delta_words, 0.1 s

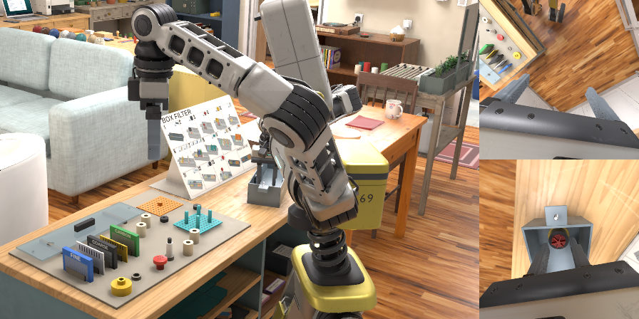R 130 804 1926, 0 100 0, -100 0 6, 40. L -134 365 1039, 0 100 0, 12 0 -99, 110. Base. Camera 878, 2 35 94, 100 -5 0

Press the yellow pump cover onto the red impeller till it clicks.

R left 18 up 34 near 19 tipaway 0 open 4 L right 0 B500500500
